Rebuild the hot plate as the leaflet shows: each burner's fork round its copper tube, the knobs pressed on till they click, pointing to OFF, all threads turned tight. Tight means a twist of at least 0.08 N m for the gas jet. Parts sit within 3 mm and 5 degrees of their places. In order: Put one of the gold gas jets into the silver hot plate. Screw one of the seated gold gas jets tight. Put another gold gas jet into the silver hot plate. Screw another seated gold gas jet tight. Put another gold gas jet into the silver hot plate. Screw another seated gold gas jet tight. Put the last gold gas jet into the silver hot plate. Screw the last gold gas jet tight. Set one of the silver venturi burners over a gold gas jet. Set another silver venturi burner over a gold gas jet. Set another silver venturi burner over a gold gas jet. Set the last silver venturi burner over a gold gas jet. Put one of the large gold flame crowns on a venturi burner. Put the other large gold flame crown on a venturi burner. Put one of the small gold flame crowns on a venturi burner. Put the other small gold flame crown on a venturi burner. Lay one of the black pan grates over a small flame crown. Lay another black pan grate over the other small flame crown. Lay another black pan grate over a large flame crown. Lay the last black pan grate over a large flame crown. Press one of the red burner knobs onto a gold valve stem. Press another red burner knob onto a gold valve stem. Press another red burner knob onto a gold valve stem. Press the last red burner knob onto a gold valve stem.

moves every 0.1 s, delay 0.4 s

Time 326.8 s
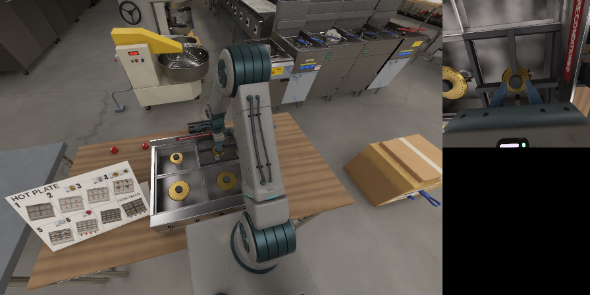C551 R492674388502600497477503597039e508545339 E486552

hold
hold
R501502500
R501502500499500500494
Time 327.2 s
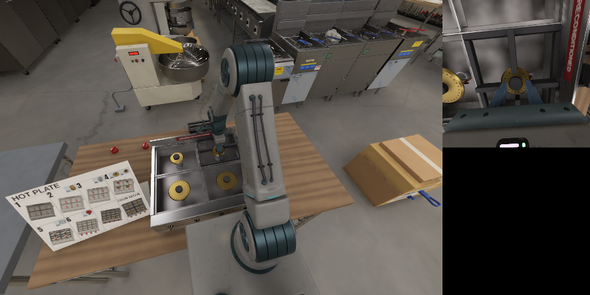C551 R492675388501600500477501597039e509545339 E486552

hold
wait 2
R500500499
R500494499
R500485499
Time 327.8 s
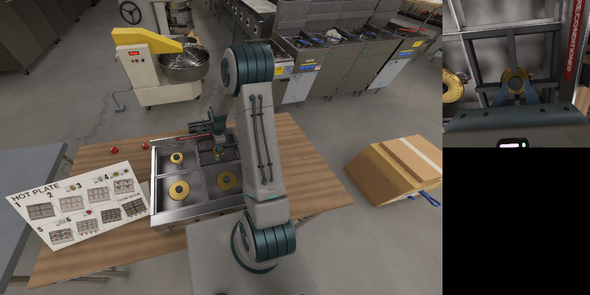C551 R493675388501600499477501597033e509545339 E486552

R500473499
R500463499
R500467500
R500482500
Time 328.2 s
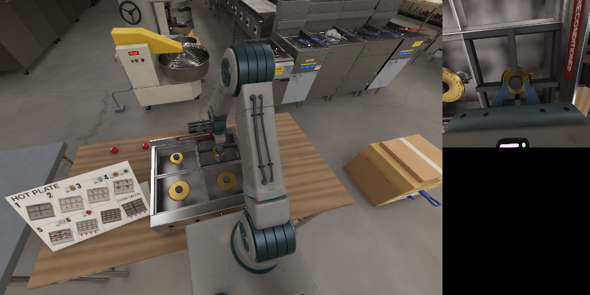C551 R493673388501600499477501597033e509544338 E486552

R500497500500500500500
hold
hold
R495490515
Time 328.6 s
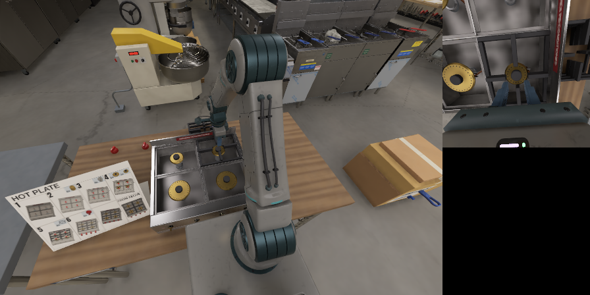C551 R492661388500600499477501597033e511538332 E486552

R489482531
R483488547500499500500
R481502553
R480512558
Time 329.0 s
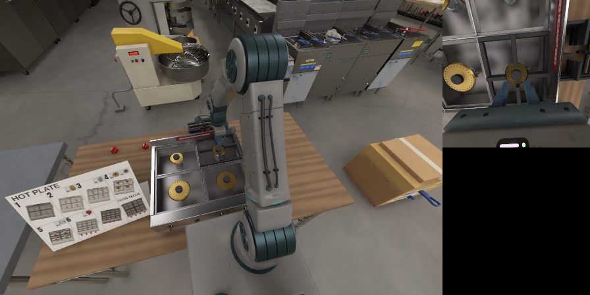C551 R492660390501600499477501597033e511538332 E486552

R480515559501499500497
R479516557e483548535
R479519556
R478524553
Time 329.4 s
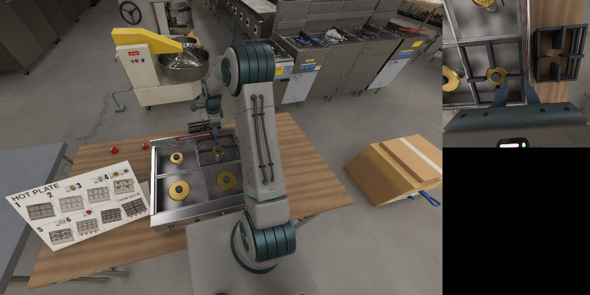C551 R485659410501600498476502597033e508549343 E486552

R478530549
R481536537
R486537525
R492525512
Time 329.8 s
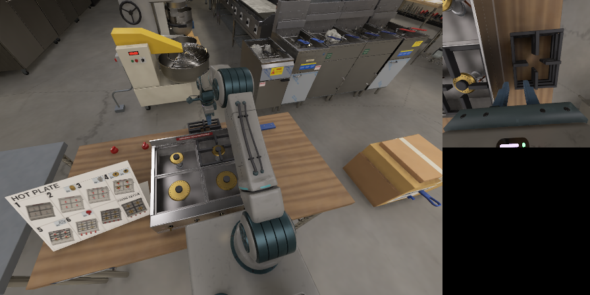C551 R477666432501600499475501597030e501570357 E486552

R497510505
hold
R501500500501499500500
R500500500
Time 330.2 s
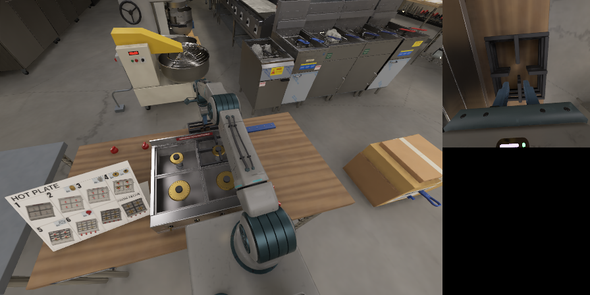C551 R471680443501600499475501597030e497593364 E486552

hold
R500505500500501500500
R501515500
R501524500501501500500
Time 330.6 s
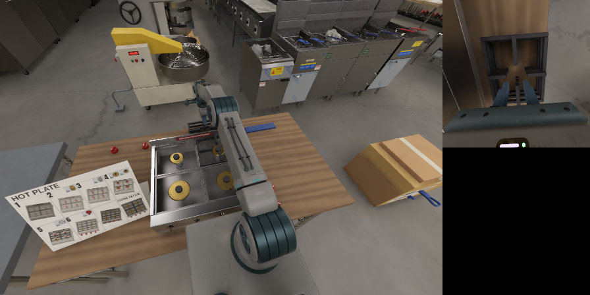C551 R471680444501600500474500597030e497593364 E486552

R501526501501501500500
R501524500
R500522500
R500519500
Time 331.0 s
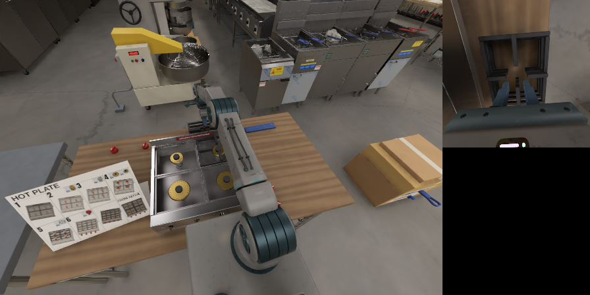C551 R471685444501600500475500597030e496596365 E486552

R500513500
R500507500
hold
R500501500500500500523
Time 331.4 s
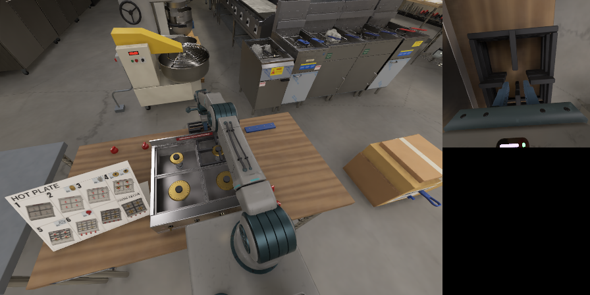C551 R471694444501600501476500597030e496602366 E486552

R500501500
hold
hold
hold
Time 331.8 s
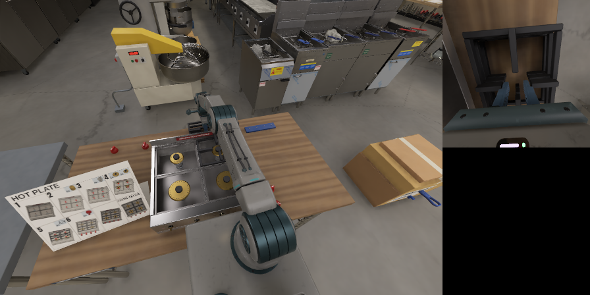C551 R471696444501600501476500597035e496604366 E486552

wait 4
R500484500
R500466500
R500445501
R500436500
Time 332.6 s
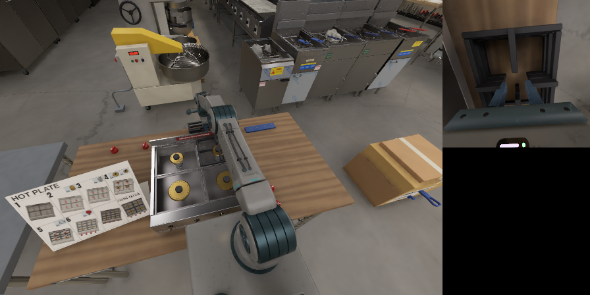C551 R471696444501600501476499597039e496603366 E486552

R497436498
R493439494
R482445484
R472455475
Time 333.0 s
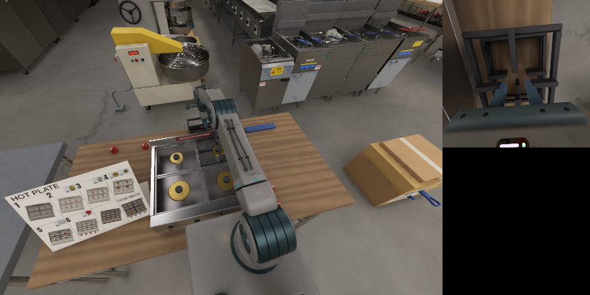C551 R471680444501600501476500597039e497593364 E486552

R463472467
R460484462
R462492457
R466493454
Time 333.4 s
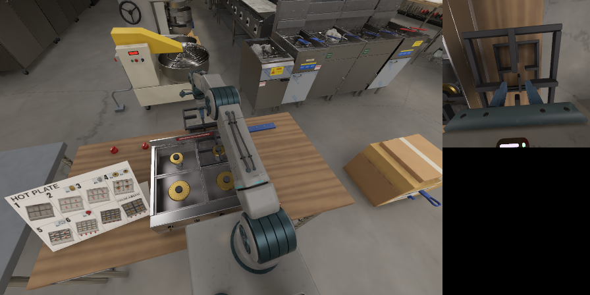C551 R465661438501600501476500597039e495578359 E486552

R472494450499500500500
R477495447
R484495445e492468470
R488495444
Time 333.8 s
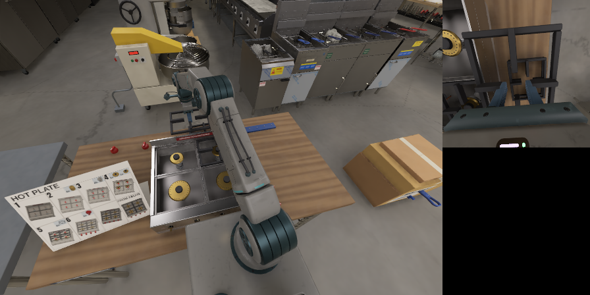C551 R450658422501600501477499597039e489566350 E486552

R492495443
R494497442
R496500442
R496505446499500500500
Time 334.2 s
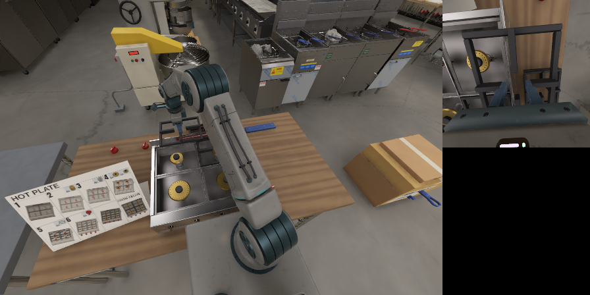C551 R442658401501600501477500597039e485554338 E486552

R497518462
R498529481
R500523495
R501508500
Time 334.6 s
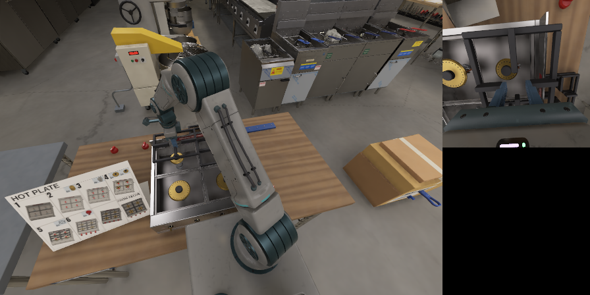C551 R439660379501600501477500597039e484544328 E486552

hold
R501495499
hold
hold
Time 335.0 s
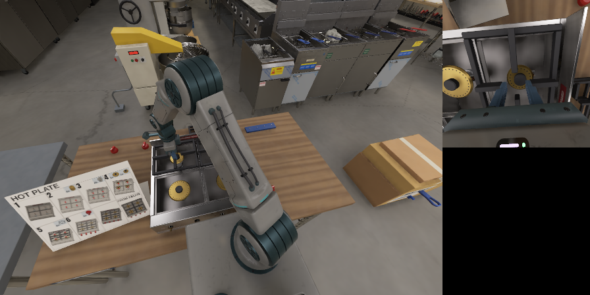C551 R439669373501600500477500597039e481547328 E486552

R501495499
hold
hold
R499498503498500502500
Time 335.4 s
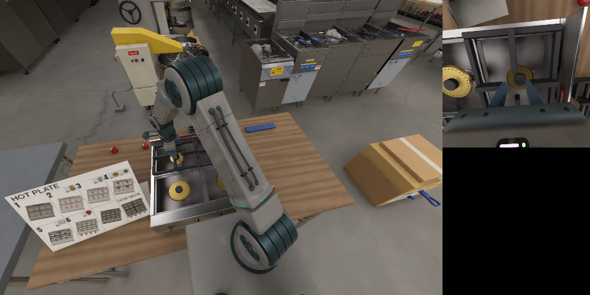C551 R439669374501600500477500597039e481547329 E486552

R498501506495500504500
R499504507
R501504505
R501501502
R502498502
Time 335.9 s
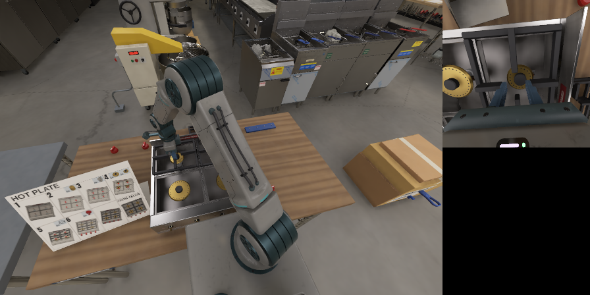C551 R438669374499600498477502597039e483549332 E486552

R503498503502500500500
R502499503503500499500
R501500503504501499500
R501501502504501498500
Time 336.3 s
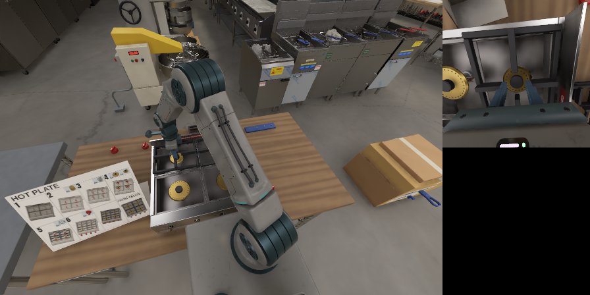C551 R438672376498600495477504597039e483551334 E486552

R500502501504501499500
R499503500
R499501500
hold
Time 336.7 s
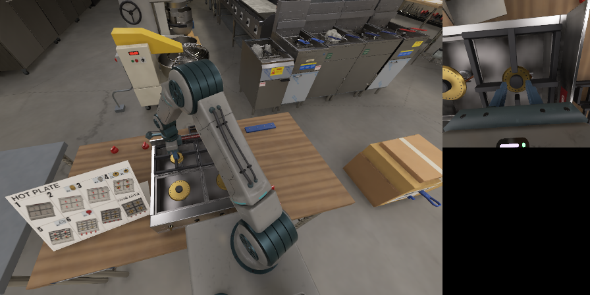C551 R439674376499600499476501597039e481551333 E486552

hold
R499501500
hold
R498502501
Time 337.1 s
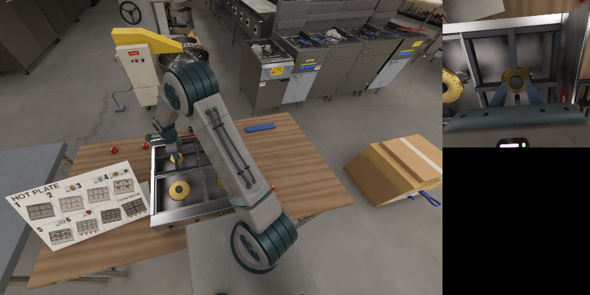C551 R439675376501600501476499597039e479551332 E486552

hold
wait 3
R498502501500501501494
hold
R500502500500500500500
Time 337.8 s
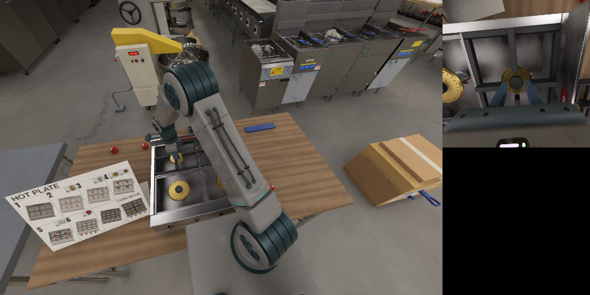C551 R438675376501600501476499597039e479551332 E486552

hold
R501498499
R500490499
R500479500
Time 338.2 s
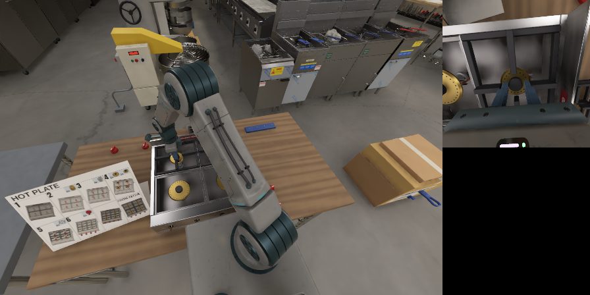C551 R438675377500600501477499597033e479551332 E486552

R500466500
R501463500
R500475500
hold
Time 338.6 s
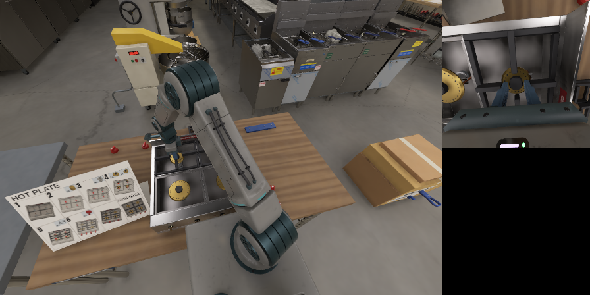C551 R438671376500600501476499597033e480549331 E486552

hold
hold
hold
hold
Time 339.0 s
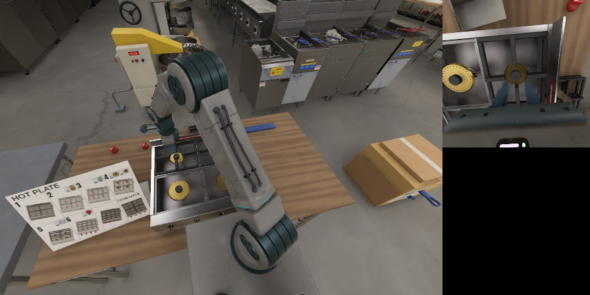C551 R438661377500600501476499597033e483544327 E486552

hold
R501499500
hold
hold
hold
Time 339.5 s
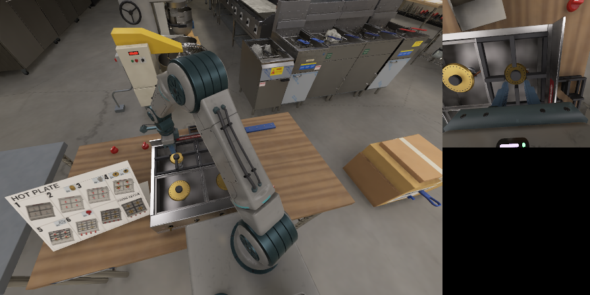C551 R438661377500600501476499597033e483545327 E486552

R511497522
R522495545
R529494559
R529494558e512516525
R527493557
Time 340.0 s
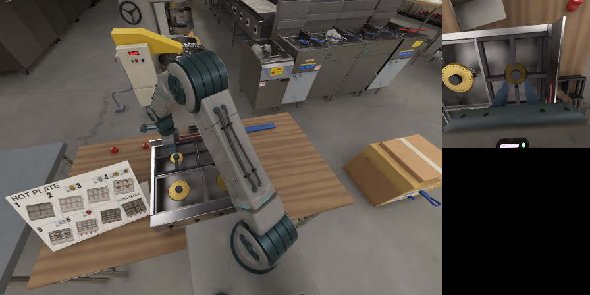C551 R438661377500600501476499597033e484545328 E486552

R527494557500500500497
R528496558
R528497557
R527500557
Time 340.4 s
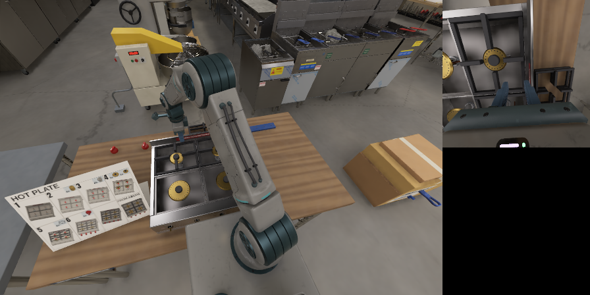C551 R449658399500600501476499597033e490551339 E486552

R527505556
R526516554
R523528547
R515544531
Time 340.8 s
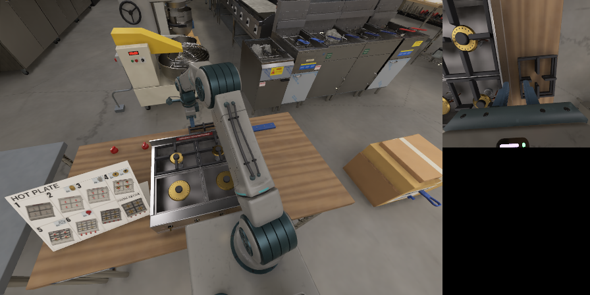C551 R461657422500600500476500597030e495563351 E486552

R506555515
R500557504
R499550501
R500531500
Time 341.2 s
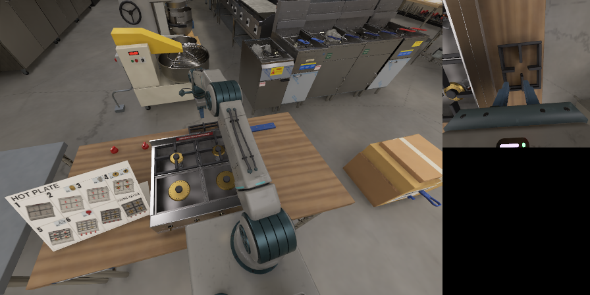C551 R471665442501600500476500597030e498585362 E486552

hold
hold
hold
hold
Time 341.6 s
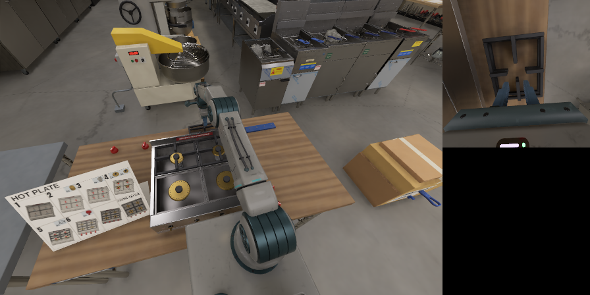C551 R471686444501600500476500597030e497597365 E486552

R499513500500499499500
R499526499
R499534499499499499500
R500530500
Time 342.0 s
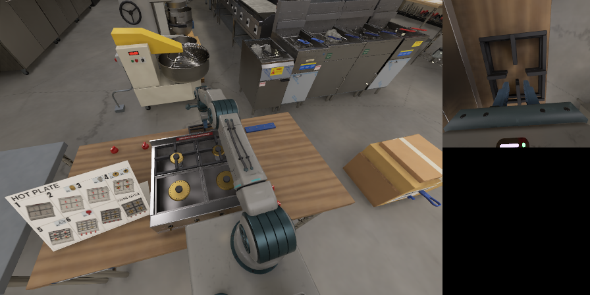C551 R471687444501600501476499597030e497597365 E486552

R500523500
R500516500
R500508500
R500503500500500500523
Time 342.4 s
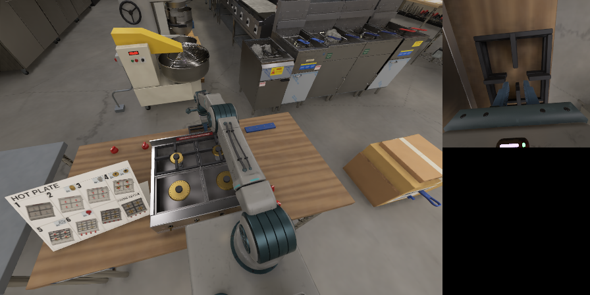C551 R471695444502600500475500597030e496603366 E486552

R500501500
R500502500
hold
hold
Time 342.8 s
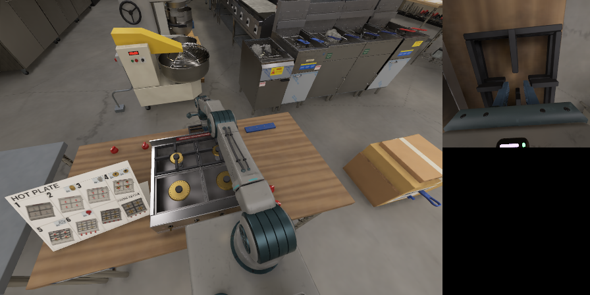C551 R471702444502600500475500597030e496610366 E486552

hold
hold
hold
hold
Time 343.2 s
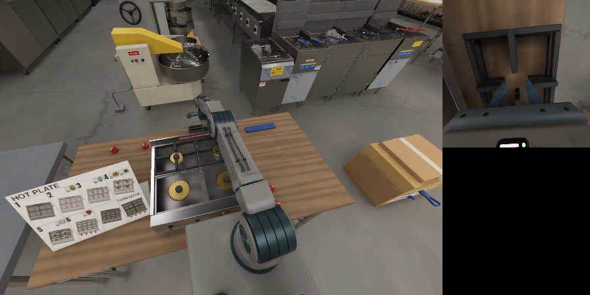C551 R471702444502600500475500597039e495610367 E486552

hold
R501485500
R501467500
R500446501
R500435500
R500434500
R500436500
R499436498
R498439494
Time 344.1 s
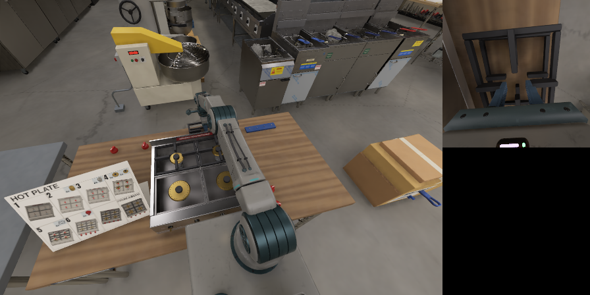C551 R471690443502600500475501597039e496598365 E486552

R496452478
R493469460
R490484446
R490490443e497447466
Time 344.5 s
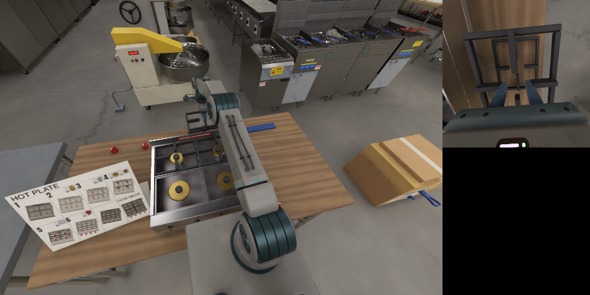C551 R471667443502600500475501597039e497584362 E486552

R490494443e496454466
R491494443e496460467
R490495442
R491495442
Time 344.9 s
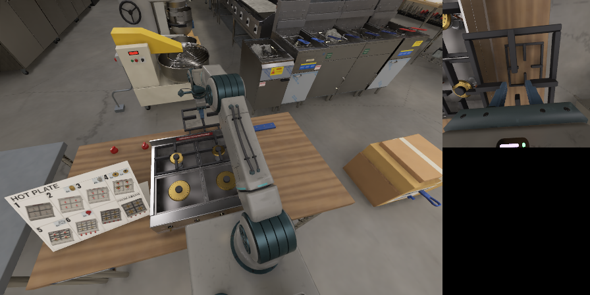C551 R468657427502600500475500597039e497561350 E486552

R490495442
R491495443
R491495443
R490496443499500500500
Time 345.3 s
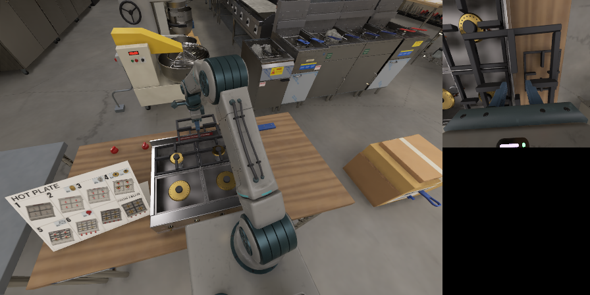C551 R464657405501600501476500597039e496547337 E486552

R490496443
R490496443
R491495443500500500500
R491495442
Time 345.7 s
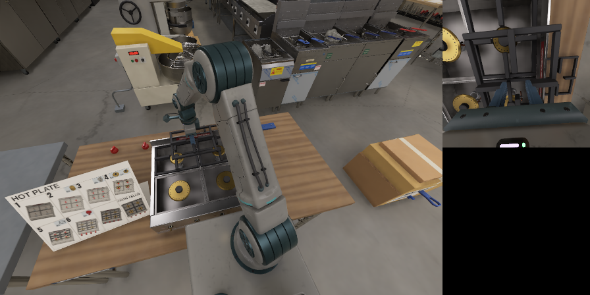C551 R460657382501600501476500597039e495538325 E486552

R491496442
R490497443
R491499444499500500500
R492505448
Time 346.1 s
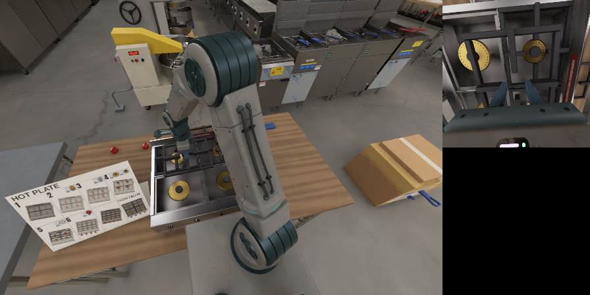C551 R455657359501600501476500597039e494532314 E486552

R495519465
R497531484
R500524498
R501508500
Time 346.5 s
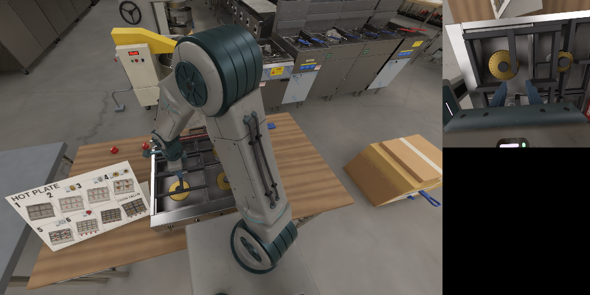C551 R451658337501600500477500597039e493528304 E486552

R502496500500500500500
R501495499
hold
hold
